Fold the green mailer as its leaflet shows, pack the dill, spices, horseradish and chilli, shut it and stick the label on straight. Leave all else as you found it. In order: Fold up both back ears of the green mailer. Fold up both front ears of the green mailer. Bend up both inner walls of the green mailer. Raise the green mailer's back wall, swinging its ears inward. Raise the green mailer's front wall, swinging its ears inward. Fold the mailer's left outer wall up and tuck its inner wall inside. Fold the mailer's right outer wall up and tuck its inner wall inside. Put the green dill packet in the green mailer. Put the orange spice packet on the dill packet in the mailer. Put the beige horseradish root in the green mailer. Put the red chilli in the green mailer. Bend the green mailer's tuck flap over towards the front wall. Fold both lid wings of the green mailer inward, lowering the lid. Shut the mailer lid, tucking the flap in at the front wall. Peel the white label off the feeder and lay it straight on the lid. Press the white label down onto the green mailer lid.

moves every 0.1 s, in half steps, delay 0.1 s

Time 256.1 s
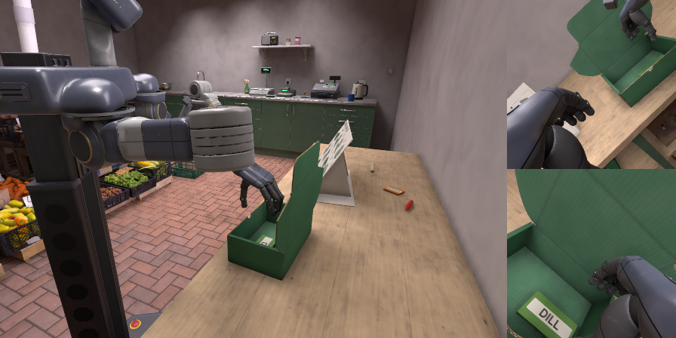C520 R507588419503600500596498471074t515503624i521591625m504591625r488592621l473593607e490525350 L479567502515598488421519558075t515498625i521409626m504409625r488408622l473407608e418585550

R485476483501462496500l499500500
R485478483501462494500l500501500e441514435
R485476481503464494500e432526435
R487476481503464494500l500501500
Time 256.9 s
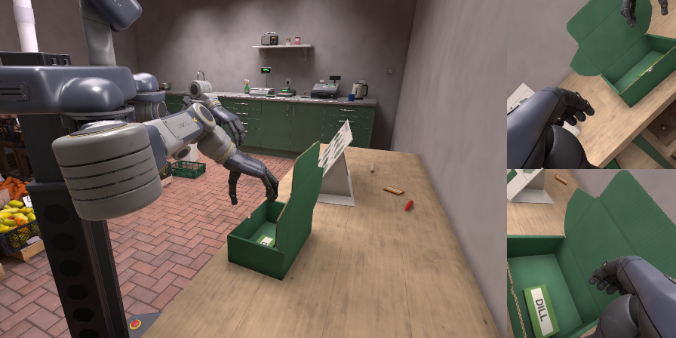C520 R501577411508599506595490530075t515502624i521592625m504592625r488592621l472594608e456529320 L479567502515598488421519559075t515498625i521409626m504409625r488408622l473407608e417585550

R485478481501464496500
R487476481501462494500
R487476483501462494500
R487476483503464496500
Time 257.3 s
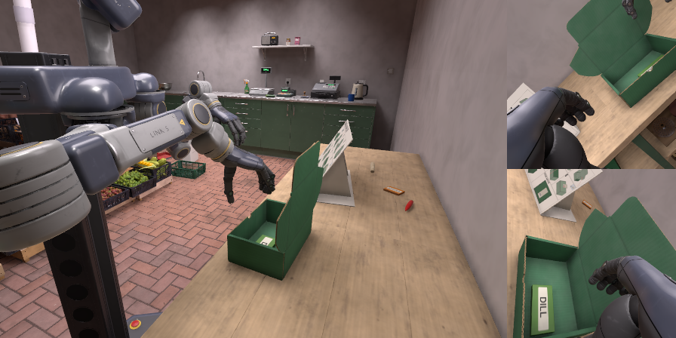C520 R499572407510599509583486555075t515502624i521592625m504592625r488592621l472594608e439534315 L479567502515598488421519559075t515498625i521409626m504409625r488408622l473407608e417585550

R485476481501464496500
R485476481501462494500
R487478483501464494500
R492486490500478498500
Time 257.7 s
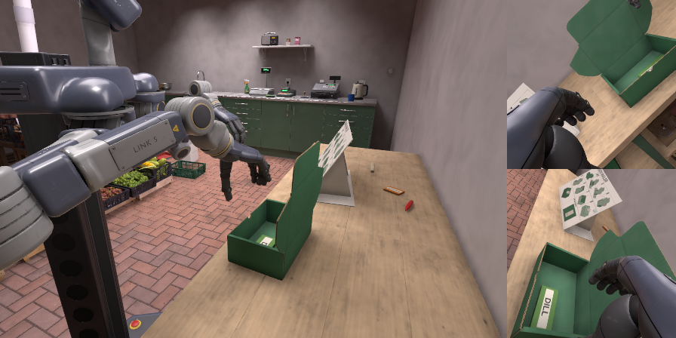C520 R496567403511598514564482575075t515502624i521592625m504592625r488592621l472594608e432543314 L479567502515598488421519559075t515498625i521409626m504409625r488408622l473407608e417585550

hold
hold
hold
R496500499
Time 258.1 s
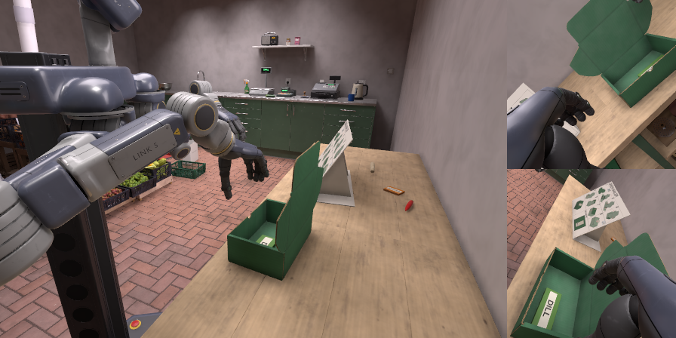C520 R496565402510598514559482579075t515502624i521592625m504592625r488592621l472594608e432543314 L479567502515598488421519558075t515498625i521409626m504409625r488408622l473407608e417585550

R496496499e498488500 L498494500
R498484500e498480500 L498484500e502486502
R498470500e500470500 L498470500e500472500
R498456500e502460500 L498456500e502458500
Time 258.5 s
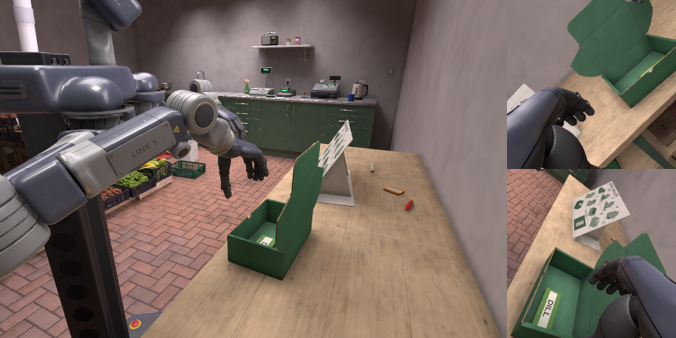C520 R495563402510598514559482579075t515502624i521592625m504592625r488592621l472594608e431539314 L479564502515598488421519558075t515498625i521409626m504409625r488408622l473407608e418581551

R498448500e502452500 L496448499e505448505
R498448502e504452501 L496448501e505448507
R498454502e502458500 L498456502e502456502
R498458500e500460500 L498460500e500460498
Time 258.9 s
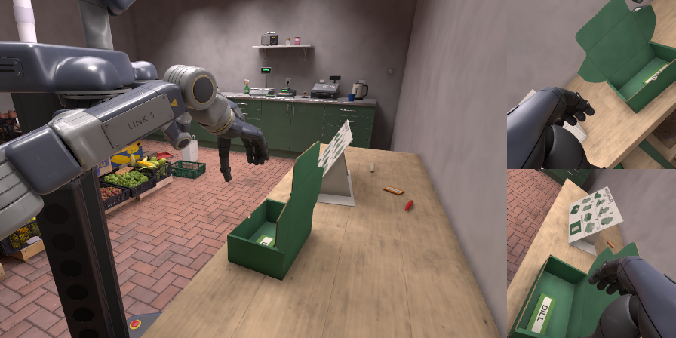C520 R495552402510598514559482579075t515502624i521592625m504592625r488592621l472594608e432529314 L479553502515598489421519559075t515498625i521409626m504409625r488408622l473407608e419570552

R498460500e498460500 L498460500e500462498
R498462500e500462500 L498460500e500462498
R498462500e500462500 L498462500e498462498
R498468500e496464499 L498470500e493470493
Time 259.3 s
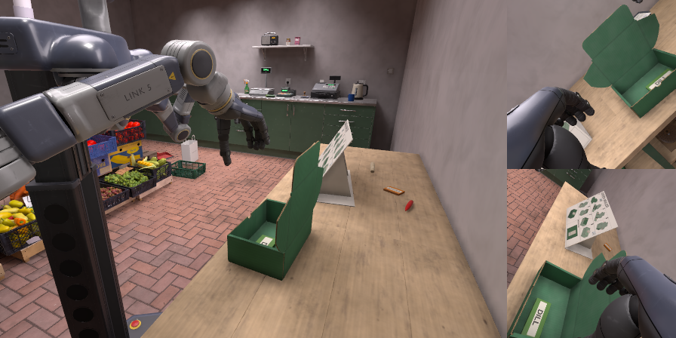C520 R496543402510598514559482579075t515502624i521592625m504592625r488592621l472594608e432520314 L479545502515598489421519559075t515498625i521409626m504409625r488408622l473407608e418561551

R496482499e496478499 L498482500e494484491
Re498494500 Le499496496
hold
hold
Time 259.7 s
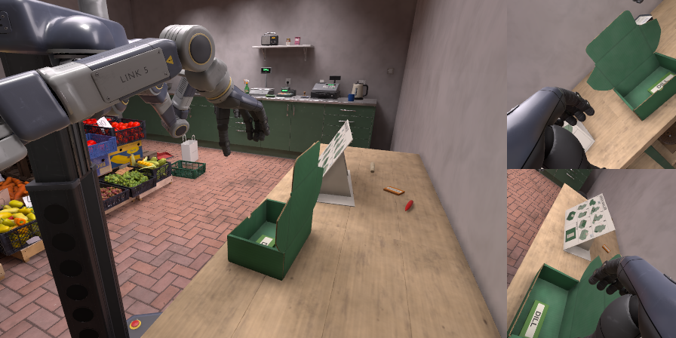C520 R495540402510598514559483579075t515502624i521592625m504592625r488592621l472594608e431517314 L479541502515598488421519559075t515498625i521409626m504409625r488408622l473407608e418559550

hold
hold
B502503502
B508511507
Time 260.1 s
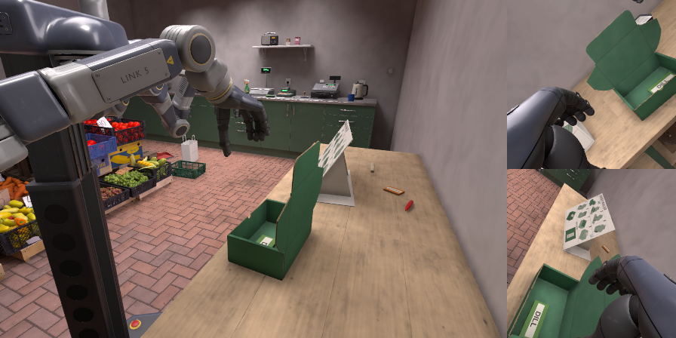C520 R495540402510598514559482579075t515502624i521592625m504592625r488592621l472594608e432517315 L479541502515598488421519558075t515498625i521409626m504409625r488408622l473407608e418559551

R499500504 B516522513
B524532519
B530540524
B534546527
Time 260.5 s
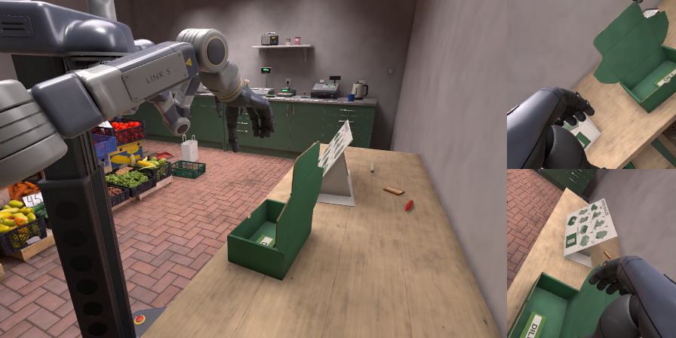C520 R501540414510598515556482581075t515502624i521592625m504592625r488592621l472594608e441517325 L481541513516598490419519556075t515498625i521409626m504409625r488408622l473407608e418560560

B536549529
B536549529
B534547528
B530542526
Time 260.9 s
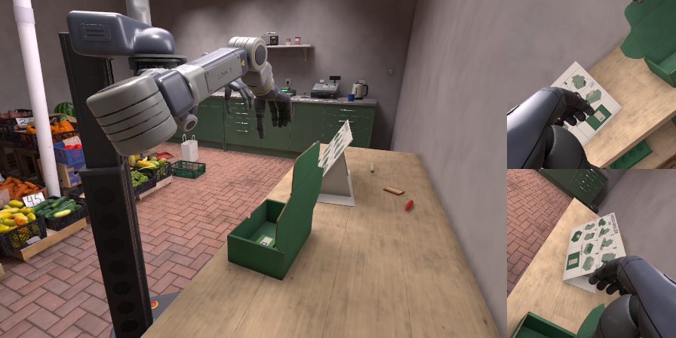C520 R516540448508598515549483586075t515502624i521592625m504592625r488592621l472594608e463517353 L487542545516598490414519548075t515498625i521409626m504409625r488408622l473407608e420559585

L494498497 B525535522
B519526516
B512516510
B506507504
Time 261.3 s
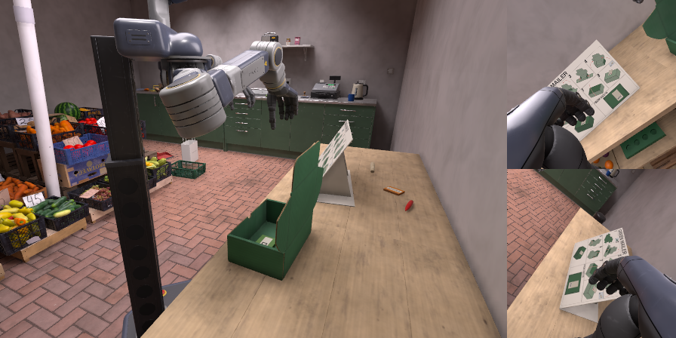C520 R523540476507599515543483589075t515502624i521592625m504592625r488592621l472594608e478517377 L488542571517598491411519542075t515498625i521409626m504409625r488408622l473407608e418559605

B506505504
B514512509
B525522517
B534530522
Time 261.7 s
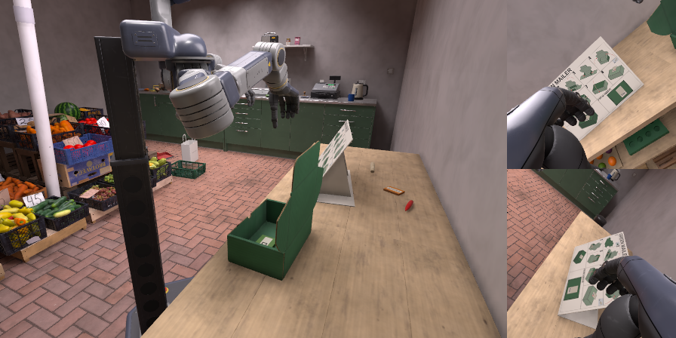C520 R525540478507598517541482589075t515502624i521592625m504592625r488592621l472594608e481517381 L488541572517598493411519541075t515498625i521409626m504409625r488408622l473407608e419559609

B541536526
B544540529
B545542530
B544540530
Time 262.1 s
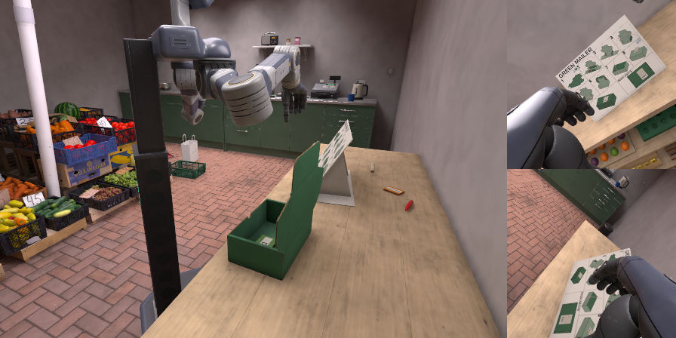C520 R539540514505599516533483593075t515502624i521592625m504592625r488592621l472594608e506517414 L494542605517598493407519532075t515498625i521409626m504409625r488408622l473407608e420560634

B541537528
B535532524
B528526519
B520518513
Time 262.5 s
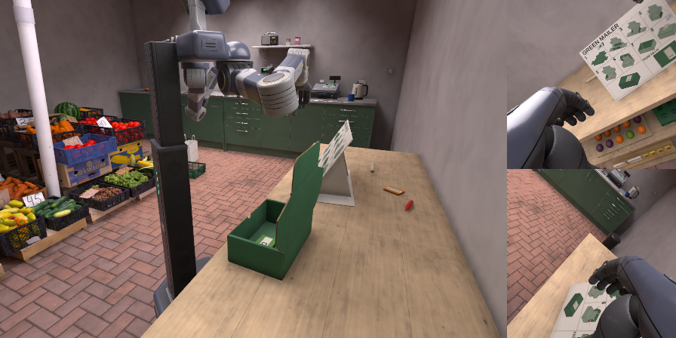C520 R546540541504599517526483595075t515502624i521592625m504592625r488592621l472594608e519517435 L495542628518598494405519525075t515498625i521409626m504409625r488408622l473407608e420559649

B510509507
B506503503
B511506506
B523513513
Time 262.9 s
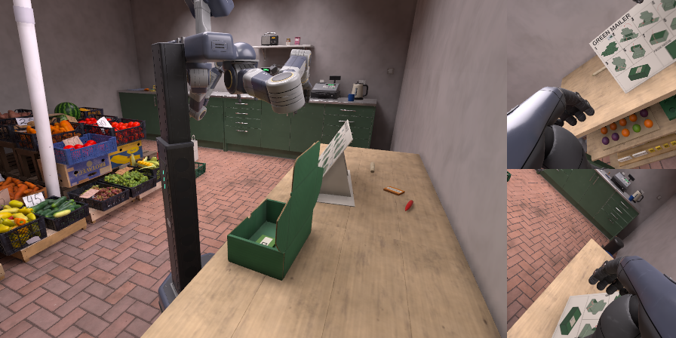C520 R548540551504598517523482596075t515502624i521592625m504592625r488592621l472594608e525517446 L494541636518598495404519523075t515498625i521409626m504409625r488408622l473407608e419559658

B535520520
B544525524
B550529528
B552531530
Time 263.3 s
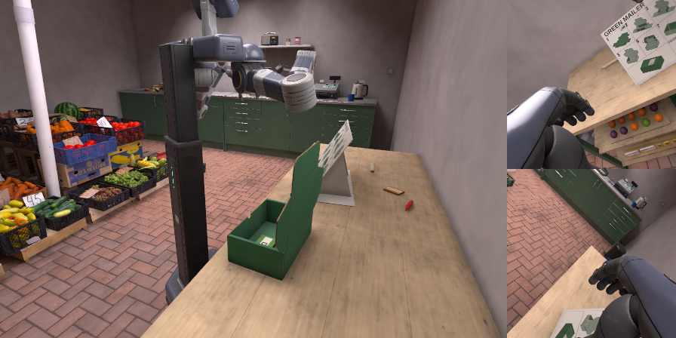C520 R555540570503598518518482597075t515502624i521592625m504592625r488592621l472594608e538517464 L497541652518598497403519518075t515498625i521409626m504409625r488408622l473407608e421560669

B552531530
B550529528
B545526526
B537522522
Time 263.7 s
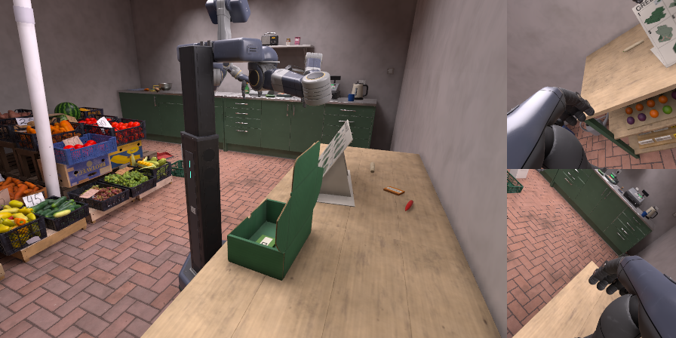C520 R566540608501598517508483598075t515502624i521592625m504592625r488592621l472594608e560517503 L500541684519598498402519508075t515498625i521409626m504409625r488408622l473407608e422559694

B528517516
B518510510
hold
hold
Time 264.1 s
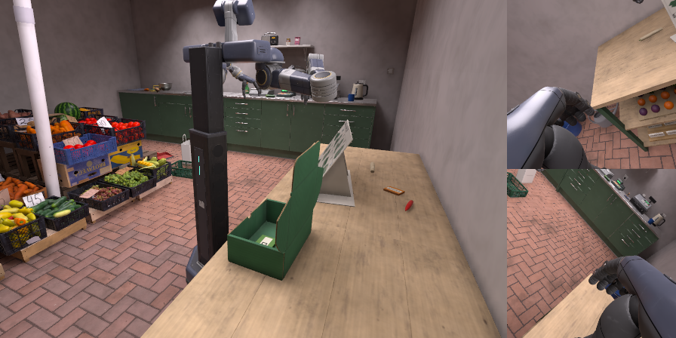C520 R569540625500599517504483598075t515502624i521592625m504592625r488592621l472594608e566517515 L499542698519598498402519503075t515498625i521409626m504409625r488408622l473407608e421560702

hold
hold
hold
hold
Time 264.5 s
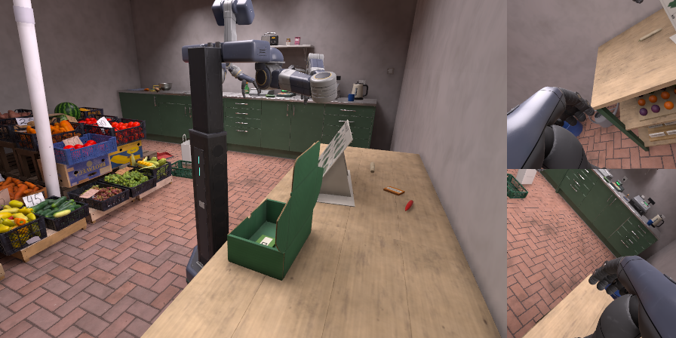C520 R569540623500598518504482598075t515502624i521592625m504592625r488592621l472594608e566517515 L499541696519598499402519504075t515498625i521409626m504409625r488408622l473407608e421559702

hold
hold
hold
hold
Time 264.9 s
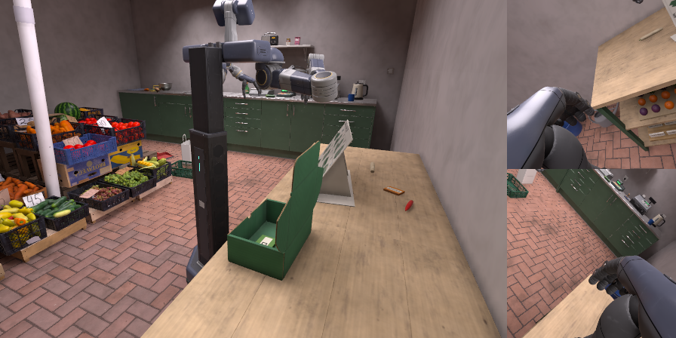C520 R569540624500598517504483598075t515502624i521592625m504592625r488592621l472594608e566517515 L499542697519598499402519504075t515498625i521409626m504409625r488408622l473407608e421559702

R516500478500514502500t500495500i500505500m500505500r500505500l500504498
R533500461500530502500t500489500i500508501m500511500r500510500l500508496
R539500452500534502500r500509500
R537500450499534504500i500505500r500506500e454510476
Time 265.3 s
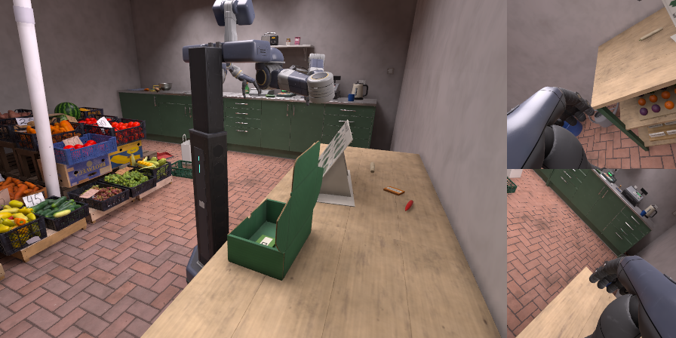C520 R574540619502598517519483597091t514494625i521599626m504599626r488599622l473597606e558518510 L499542697519598499402519504075t515498625i521409626m504409625r488408622l473407608e421559702

R539502452497534504500r500502500l499504498e468530486
R541502452498534502500e476552496
R541500454500534502500e479556502
R539500454500536502500e484552507
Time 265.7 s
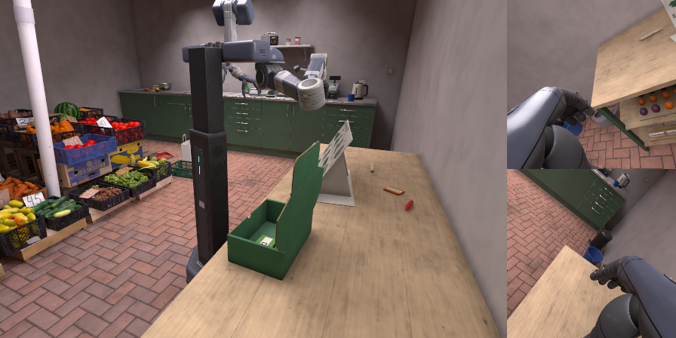C520 R584541608503599516543484589095t515491624i521600626m504602625r488603622l473600605e552528508 L499541697519598499402519504075t515498625i521409626m504409625r488408622l473407608e421559702

R537500452498536502500e490548510
R537500450497534504500e496546513
R539500452497534504500e501544518
R539500454498534502500e504542521
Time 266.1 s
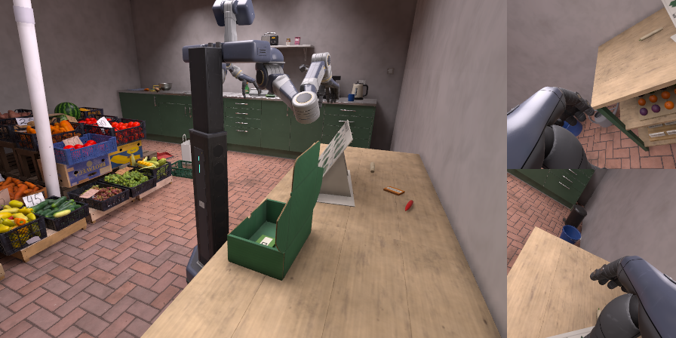C520 R591541599505599514564486576095t515491624i521600626m504602625r488603622l473600604e550536510 L499541697519598499402519504075t515498625i521409626m504409625r488408622l473407608e421559702

R539500454498534502500e508540524
R539500454498534502500e512538526
R539500454498534502500e514534527
R539500452499534504500e511520516
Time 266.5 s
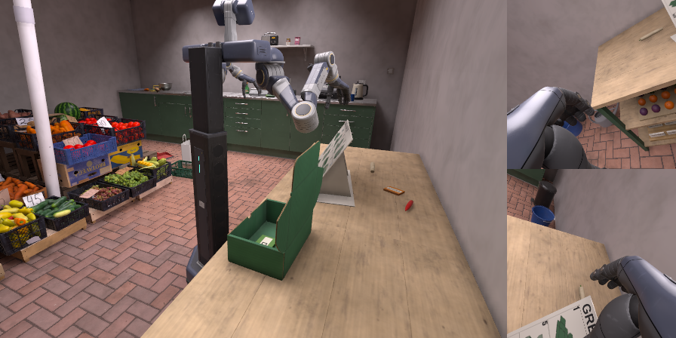C520 R601541589506599512581488557095t515491624i521600626m504602625r488603622l473600604e551546515 L499541697519598499402519504075t515498625i521409626m504409625r488408622l473407608e421559702

R539500452499534504500
R539500452498534502500
R539500454498534502500
R539500454498534502500
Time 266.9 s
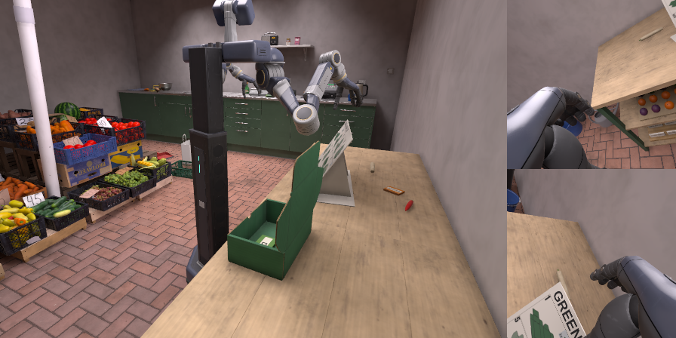C520 R610542578506599510594491533095t515491624i521600626m504602625r488603622l473600604e552548517 L499541697519598499402519504075t515498625i521409626m504409625r488408622l473407608e421559702

R539500454498534502500
R539500452498534502500e505482493
R539500452499534504500e507480493
R539500452500534502500e511482496
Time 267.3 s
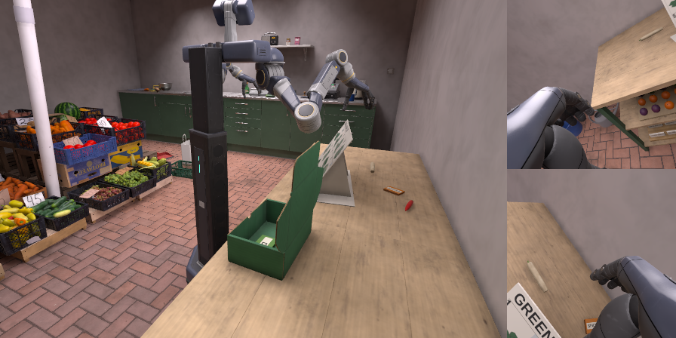C520 R621542567506600507600494504095t515491624i521600626m504602625r488603622l473600604e554544516 L499541697519598499402519504075t515498625i521409626m504409625r488408622l473407608e421559702

R539502454498534502500
R539500454498534502500
R539500454500534502500
R539500454499534504500
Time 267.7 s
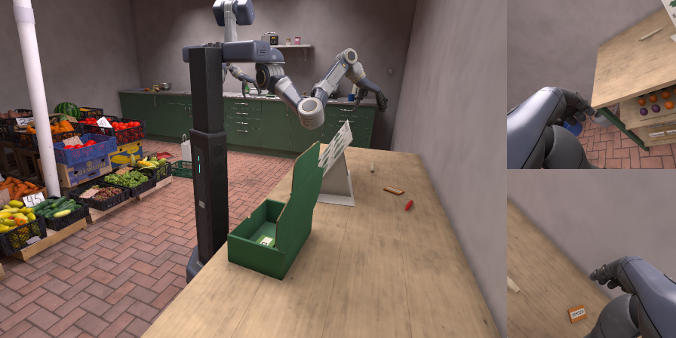C520 R629543558505600505598496482095t515491624i521600626m504602625r488603622l473600604e557541516 L499541697519598499402519504075t515498625i521409626m504409625r488408622l473407608e421559702

R537500452497534504500e518476501
R537500454498534502500e520474503
R539500454498534502500
R539500454498534502500
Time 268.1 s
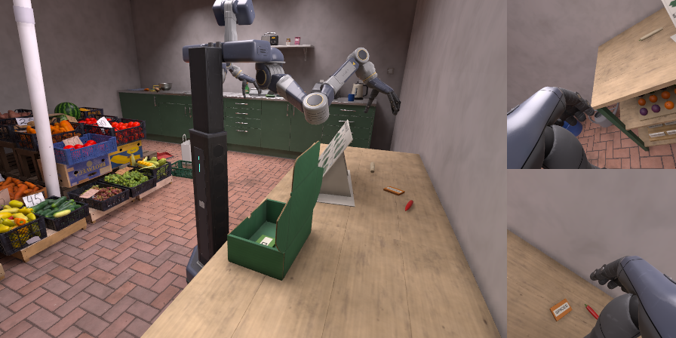C520 R638543547503600503590498456095t515491624i521600626m504602625r488603622l473600604e561536517 L499541697519598499402519504075t515498625i521409626m504409625r488408622l473407608e421559702

R541502450498536502500
R541508450500536502500
R536514456500534502500e524480512
R531522461498530502500
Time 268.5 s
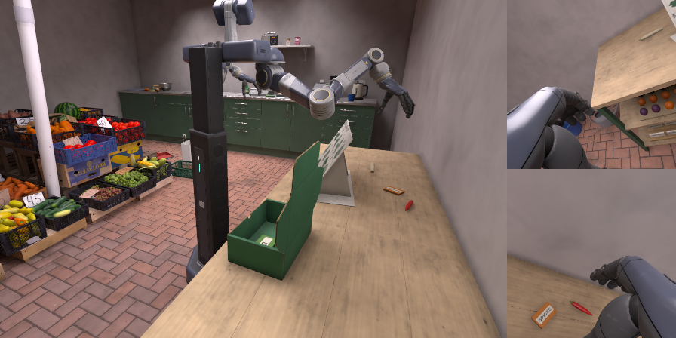C520 R647544537502600501575500434095t515491624i521600626m504602625r488603622l473600604e567532520 L499541697519598499402519504075t515498625i521409626m504409625r488408622l473407608e421559702

R526532466498524502500
R519542475500518500500
R513552482500512500500
R508562489498508500500
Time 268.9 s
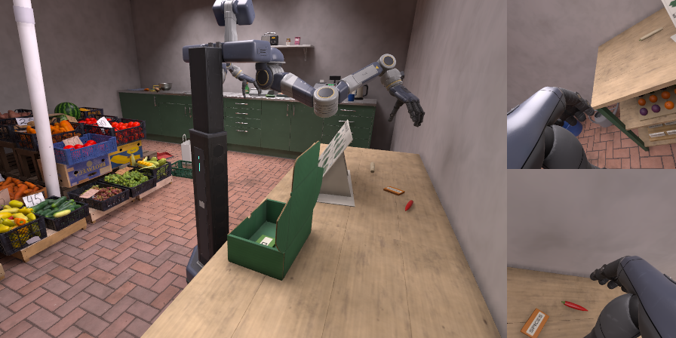C520 R654552529500600501561501421095t515491624i521600626m504602625r488603622l473600604e571532523 L499541697519598499402519504075t515498625i521409626m504409625r488408622l473407608e421559702

R501576496
R498588500e483542505
R498594500e481540505
R496590499e482540509
